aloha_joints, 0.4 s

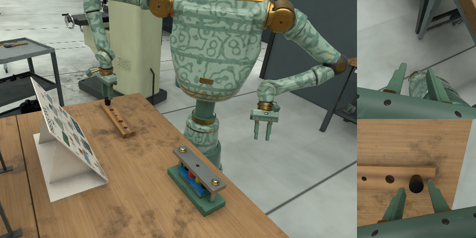R joints -10 100 -71 117 30 -22 -75, 81 -498 79, 0 -1 -100, -50 -87 1, 43. L joints -12 64 -65 132 4 -82 -61, 171 279 65, 46 9 -88, 17 -99 -1, 39. Torso joints 512. Base. Camera 1174 89 699, -84 -16 -52, -23 97 8
[-0.203, 1.109, -1.134, 2.304, 0.061, -1.427, -1.059, 0.35, -0.170, 1.748, -1.231, 2.039, 0.532, -0.383, -1.309, 0.39, 0.512, 0.000, 0.000, 0.000]

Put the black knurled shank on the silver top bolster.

[-0.203, 1.108, -1.134, 2.304, 0.062, -1.428, -1.059, 0.35, -0.188, 1.663, -1.202, 1.963, 0.563, -0.398, -1.354, 0.39, 0.512, 0.000, 0.000, 0.000]
